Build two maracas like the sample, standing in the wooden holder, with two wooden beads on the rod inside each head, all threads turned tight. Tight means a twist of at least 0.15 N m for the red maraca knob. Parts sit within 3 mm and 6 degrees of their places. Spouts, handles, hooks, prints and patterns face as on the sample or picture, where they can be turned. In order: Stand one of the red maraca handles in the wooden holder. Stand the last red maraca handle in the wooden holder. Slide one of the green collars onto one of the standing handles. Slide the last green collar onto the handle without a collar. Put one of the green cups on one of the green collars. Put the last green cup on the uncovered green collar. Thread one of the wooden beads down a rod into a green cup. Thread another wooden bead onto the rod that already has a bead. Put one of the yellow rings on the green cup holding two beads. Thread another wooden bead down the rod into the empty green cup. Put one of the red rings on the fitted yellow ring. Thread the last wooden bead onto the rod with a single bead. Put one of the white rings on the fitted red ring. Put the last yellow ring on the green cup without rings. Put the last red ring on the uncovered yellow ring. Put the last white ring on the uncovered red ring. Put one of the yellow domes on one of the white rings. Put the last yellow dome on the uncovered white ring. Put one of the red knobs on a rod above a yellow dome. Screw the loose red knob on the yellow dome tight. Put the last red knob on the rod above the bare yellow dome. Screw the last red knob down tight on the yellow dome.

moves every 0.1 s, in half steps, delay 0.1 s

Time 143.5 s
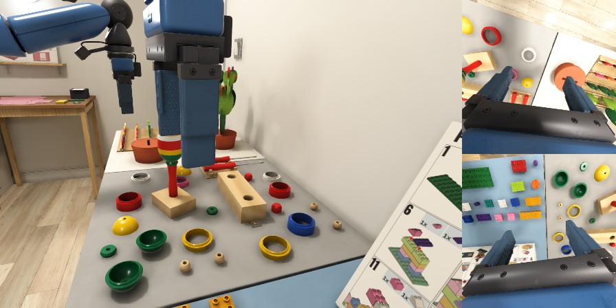C520 R485518312500600500458500591094e414483284 L426531425500600500458500591094e359488385

hold
B502501499
B506505497
B512509494
B517513491
B522517489
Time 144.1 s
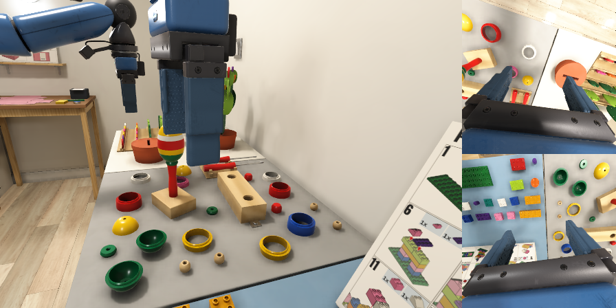C520 R487518313500600500459500591094e415483286 L430531427500600501459500591094e361488388

B526520488
B529521486
B530522485
B530522485
B529522485
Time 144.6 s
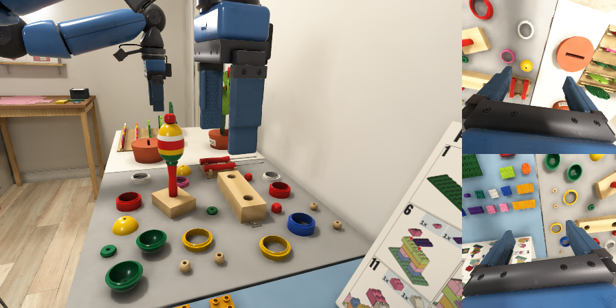C520 R496518322500600500464500593094e423483297 L444531438500600500464500593094e374488402

B527520486
B523517488
L498498499 B519514491
B514511493
B509507496
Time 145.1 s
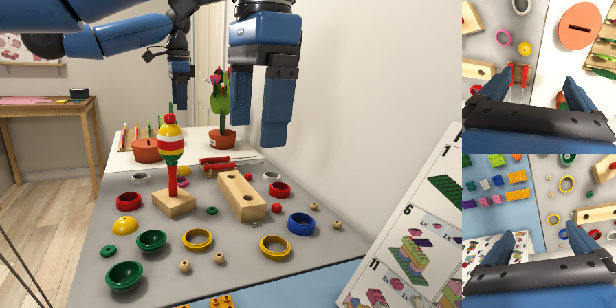C520 R506519329500600500468500595094e431483307 L460532448500600500468500595094e387488414

hold
B504500500
B509499499
B516500499
B522500500
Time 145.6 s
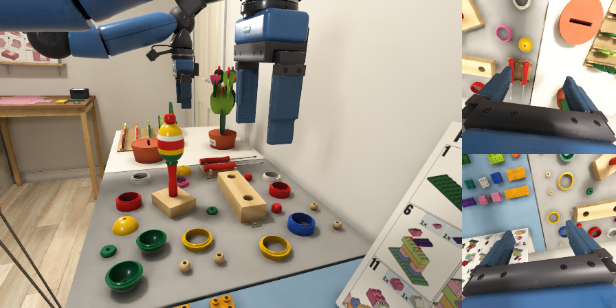C520 R507518330500600500469500595094e434483310 L462531449500600500469500595094e391488417

B526501500
B529501500
B529500499
B528500499
B525500500
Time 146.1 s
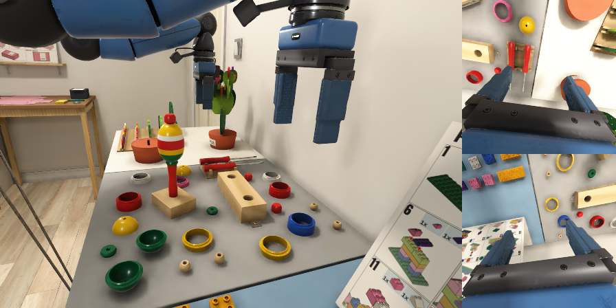C520 R524519335500600500469500595094e448483314 L479532454500600500469500595094e405488421

R495496497 B521500500
B516499500
B511500500
hold
hold
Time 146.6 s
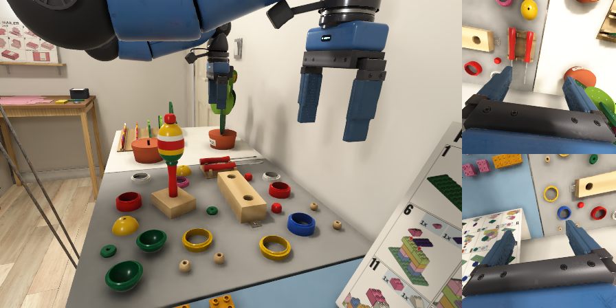C520 R533519338500600500469500595094e458483317 L488531457500600500469500595094e415488424

hold
hold
hold
hold
hold
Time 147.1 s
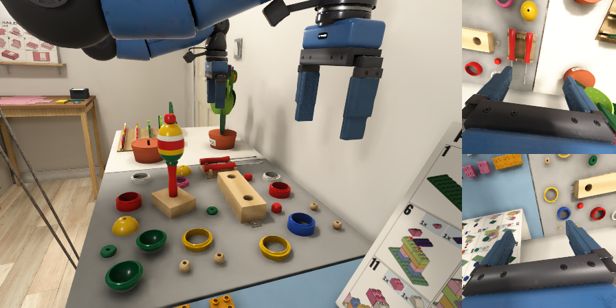C520 R531518337500600500469500595094e458483317 L486531457500600500469500595094e415488425

hold
hold
hold
R481506499500504500500 L500510493499500504500
R463518501500514500460 L506524485498500510460
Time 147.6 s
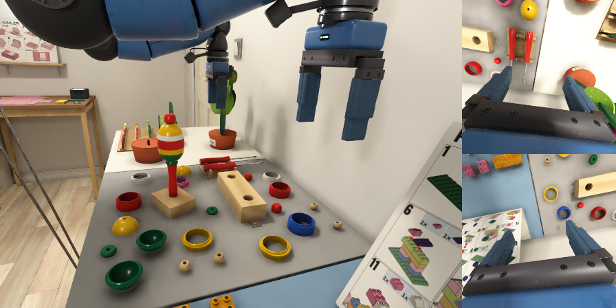C520 R531518337500600500470500595094e458483317 L487531457500600500469500595094e415488425

R444530503500536500460 L508534479494500520460
R432538504500556500460 L510538475491500528460
R424542504500568500500 L510538475489500529460
R423540502500574500500 L508536474491498528460
R420540503500576500500 L506532477492498521500
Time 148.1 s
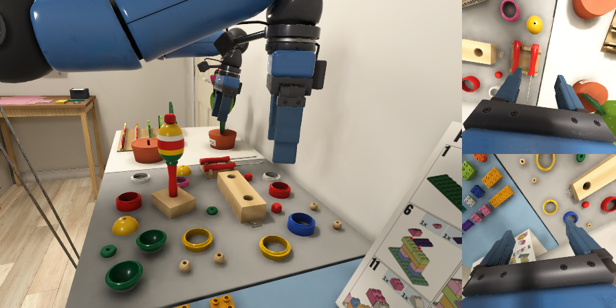C520 R514528338500600500516500599094e443491315 L489542450477597493469500595054e426481426

R420540503502576501500 L503524482496500512500
R421540501502574501460 L500512490
R426538502500566500473 L499504497499500502500
R440530502500542500500
R457522502500520500500
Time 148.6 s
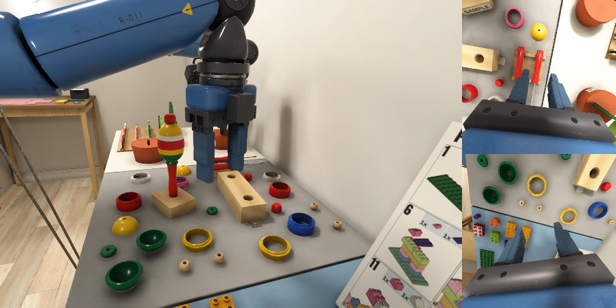C520 R495538339500600500570500571054e422498310 L490546447469594490469500595036e435474427

R477512501
hold
hold
hold
hold
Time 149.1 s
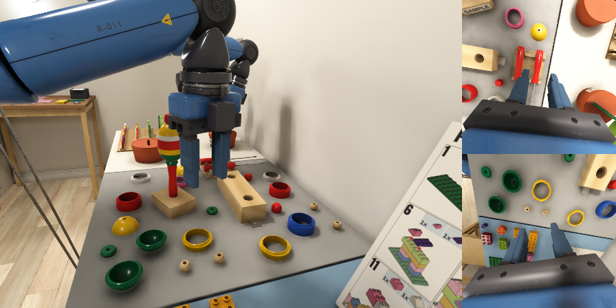C520 R489541339500600500576500564043e417499308 L490546447469594490469500595036e435473427

hold
R500502500 L500502500
R500514500e502516501 L500514500e498518499
R500532500e502534501 L500530500e496538499
R500544500e502544501 L500544500e498546499
R500552500e500544500 L502552501e502542501
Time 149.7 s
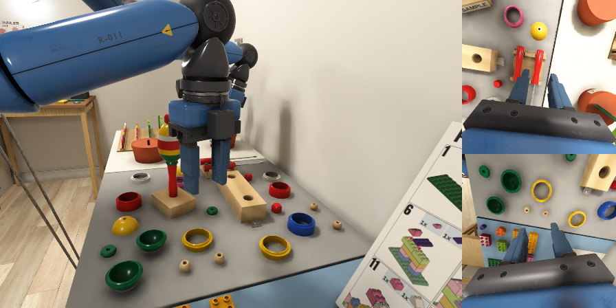C520 R489545339500600500576500565043e417502308 L490550447469595490469500595036e435477427

R500552500e500544500 L500552500e500542500
R500546500e500542500 L500546500e500544500
R498542499e502542501 L500542500e498544499
R498542499e500542500 L500540500e498544499
R500534500e502542501 L500534500e496546499
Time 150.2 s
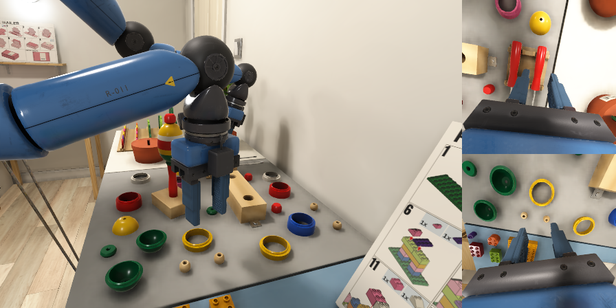C520 R489559339500600500576500565043e417515308 L490564447469594490469500595036e435489428

R500520500e503532502 L500520500e494538498
Le496516499
hold
hold
L498502499
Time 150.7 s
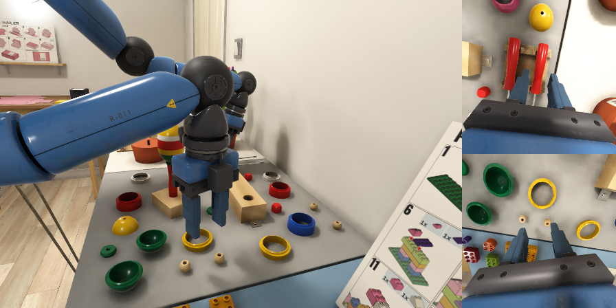C520 R489563339500600500576500565043e417521308 L490568447469595490469500595036e435496427

hold
L500508500
L500524500
L500536500
L500538500
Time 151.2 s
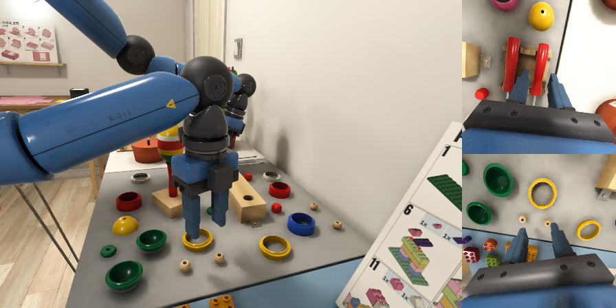C520 R489564339500600500576500565043e417521308 L490571447469594490469500595036e435495428

L500530500
L500514500
hold
hold
L498500499501500498464
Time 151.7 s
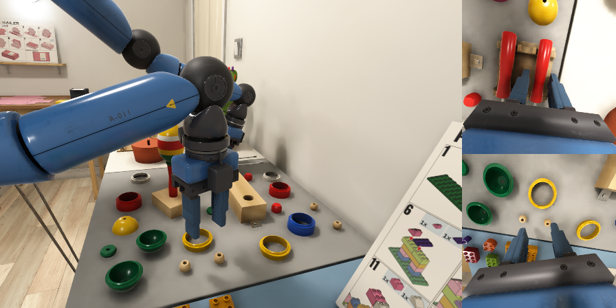C520 R489564339500600500576500565043e417521308 L490577447469594490469500595036e438492429

hold
hold
hold
hold
hold
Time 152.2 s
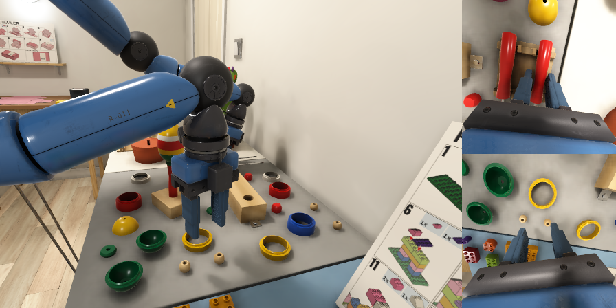C520 R489564339500600500576500565043e417521308 L490577447469595490469500595020e437493428

hold
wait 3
L502478501
L502456501
L501448496
L500450486499502497500
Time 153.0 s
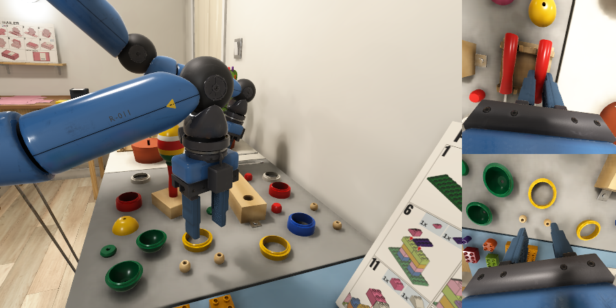C520 R489564339500600500576500565043e417521308 L490573447470595490469500595018e435495428

L512458462502510490500
L519468440506516477500
L520476433507524469500
L516482438507528461500
L517486444507530459500
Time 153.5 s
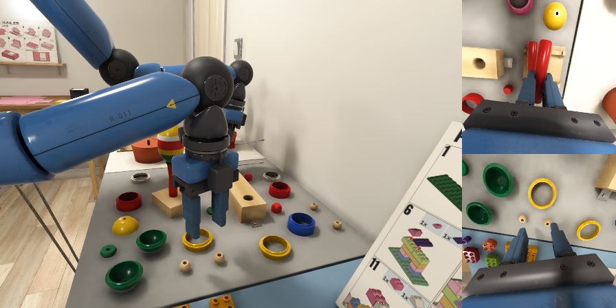C520 R489564339500600500576500565043e417521308 L494562436484599497480500598018e425506419

L516488445502530458500
L518488447500530458500
L518486447498528457500
L519486445495528458500
L518486447494530459500
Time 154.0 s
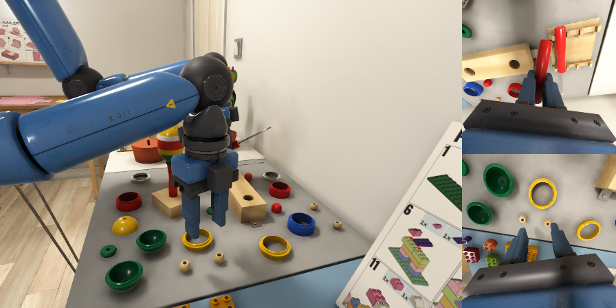C520 R489564339500600500576500565043e417521308 L498558421524597498509500600018e406516411

L518486447491530460500
L518486447489528460500
L516486448486528461500
L516488448485528463500
L516488448483528464500
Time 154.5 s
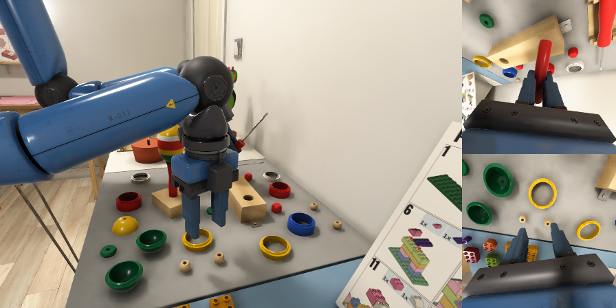C520 R489564339500600500576500565043e417521308 L503554406556580478536500593018e392520409

L516488448482528463500
L515488450481528465500
L515486450478528468500
L517486444476528468500
L519488440476526471500
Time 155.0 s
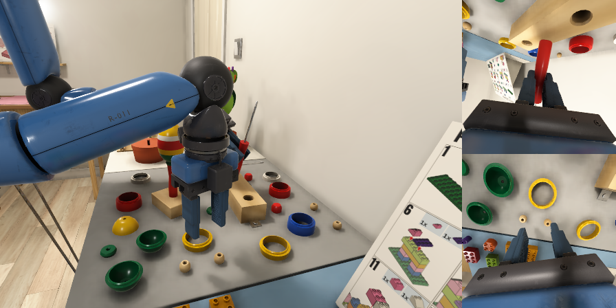C520 R489564339500600500576500565043e417521308 L508551391568553449560500580018e389521408

L518494442482518480500
L515502450491510489500
L508514467496506495500
L502522487
L498514499
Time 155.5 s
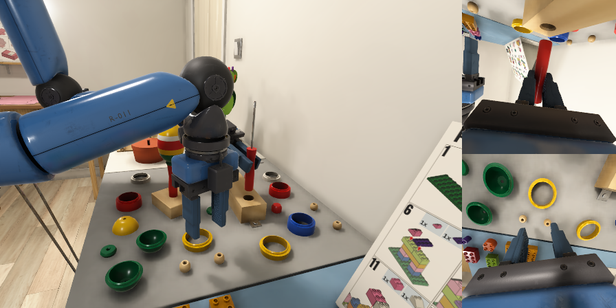C520 R489564339500600500576500565043e417521308 L512551377567533433571500571018e394520408

L499504502
hold
hold
L500500500
L500504500
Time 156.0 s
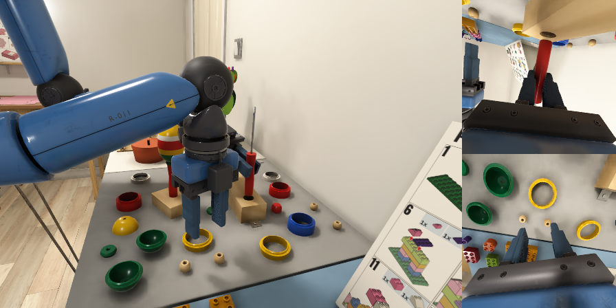C520 R489564339500600500576500565043e417521308 L512553377566533433571500570018e395520408

L502508501
L502508501
L500510500
L500510500
L500508500
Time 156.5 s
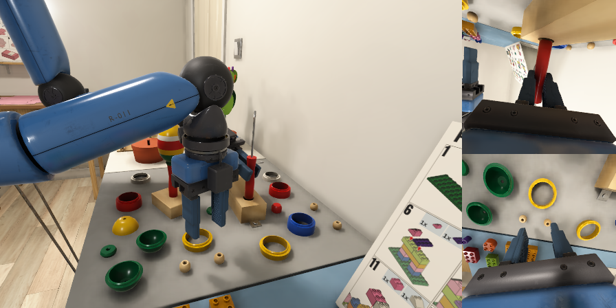C520 R489564339500600500576500565043e417521308 L512555377566533433571500570018e395519409

hold
L498502499
hold
hold
L500514500
L500528500
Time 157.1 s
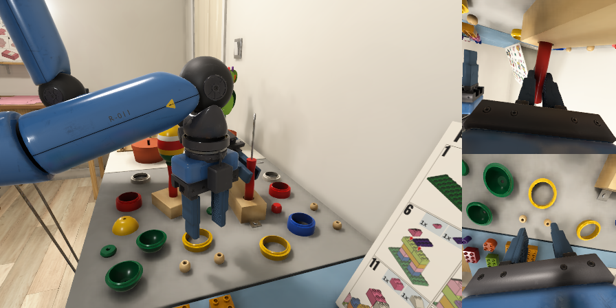C520 R489564339500600500576500565043e417521308 L512557377566533433571500570018e396519409

L500530500
L500522500500500500518
L500512500
hold
L500498500
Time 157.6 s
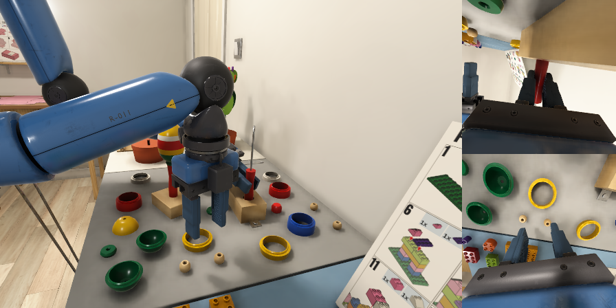C520 R489564339500600500576500565043e417521308 L512563377566533433571500570018e397519409

hold
hold
hold
L500500500
hold
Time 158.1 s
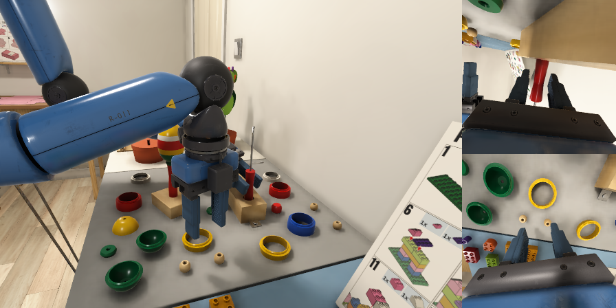C520 R489564339500600500576500565043e417521308 L512563377566533433571500570036e398519409

hold
hold
hold
hold
L486492513
L472486529
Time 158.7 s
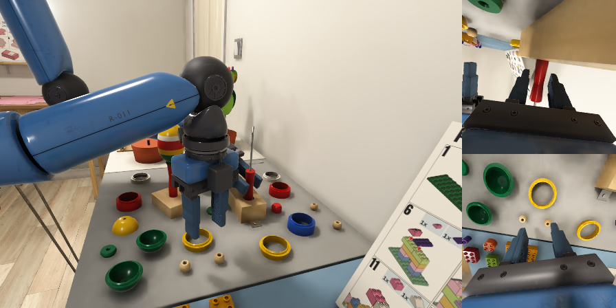C520 R489564339500600500576500565043e417521308 L512563377566533433571500570036e398519409

L466486542502496504500
L467488548509492508500
L475492546515484517500
L485498543520478524500
L491500538524476529500
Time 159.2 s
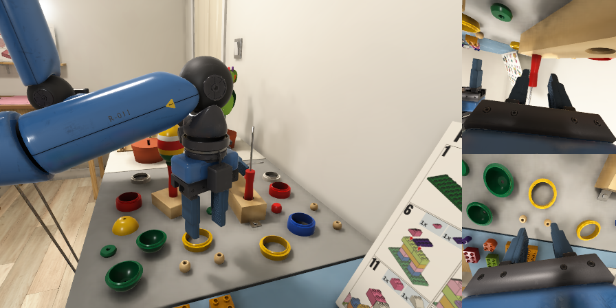C520 R489564339500600500576500565043e417521308 L505560388568542440566500575036e387521409

L492500536522474532500
L492500536520472534500
L490502535519472535500
L492502536518474534500
L494502537517474536500
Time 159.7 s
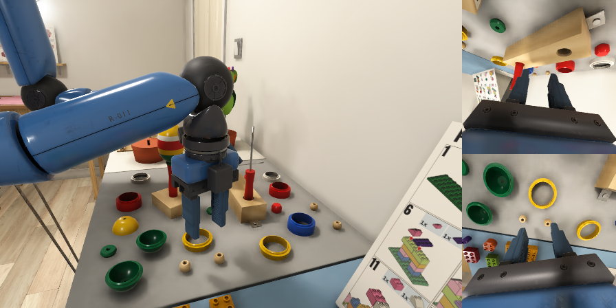C520 R489564339500600500576500565043e417521308 L502560399562572468545500589036e386521408

L493502539514472539500
L492500536511472540500
L492500536510472538500
L491500538509472540500
L491502538506472541500
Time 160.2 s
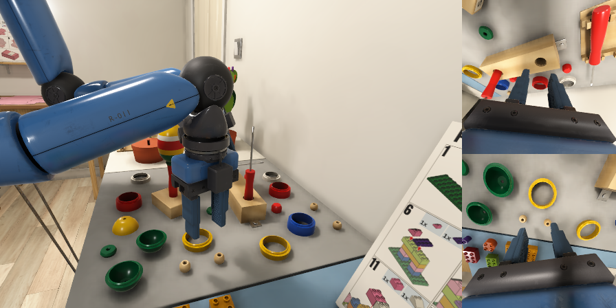C520 R489564339500600500576500565043e417521308 L500560409537592492520500598036e399518408

L491502538503472541500
L491500538500472542500
L491500538500472542500
L492500536498474542500
L492500536494474540500
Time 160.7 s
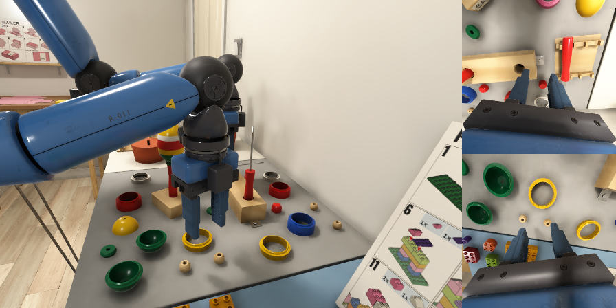C520 R489564339500600500576500565043e417521308 L498561419499600500493500600036e419510411

L490500542493472539500
L489500544492474536500
L489498544493482524500
L490500539495490514500
L491500523498496506500
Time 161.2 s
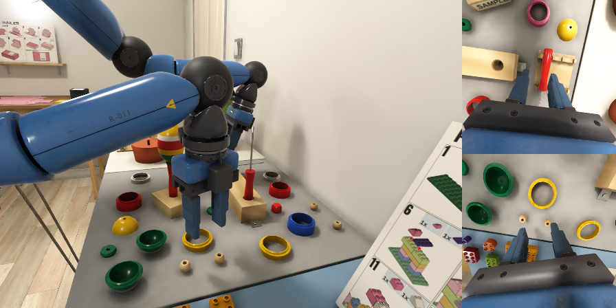C520 R489564339500600500576500565043e417521308 L495561431467594490470500595036e437496420

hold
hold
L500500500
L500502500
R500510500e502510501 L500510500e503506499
